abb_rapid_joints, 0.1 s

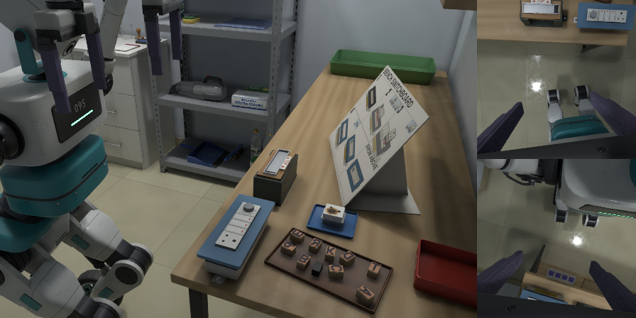R joints -16 147 70 97 -27 108 -117, 264 -151 326, 0 0 -100, 0 100 0, 128. L joints 159 9 -124 70 -23 105 -132, 365 69 341, 0 0 -100, 0 -100 0, 128. Torso joints 195. Base. Camera 716 -822 595, -17 86 -49, 98 19 1
T_ROB_R: MoveAbsJ [-15.6,146.6,70.2,97.2,-27.1,107.5,-117.1], vmax, fine, tool0;
T_ROB_R: g_MoveTo 128.0;
T_ROB_L: MoveAbsJ [159.5,9.4,-123.6,69.9,-22.9,104.7,-132.2], vmax, fine, tool0;
T_ROB_L: g_MoveTo 128.0;
Set_torso [194.9];
Set_base [0.0,0.0,0.0];

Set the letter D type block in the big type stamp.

T_ROB_R: MoveAbsJ [-15.8,146.8,70.1,97.1,-27.1,107.5,-117.2], vmax, fine, tool0;
T_ROB_L: MoveAbsJ [159.4,9.5,-123.7,69.9,-23.0,104.7,-132.3], vmax, fine, tool0;
Set_base [21.2,0.5,3.3];
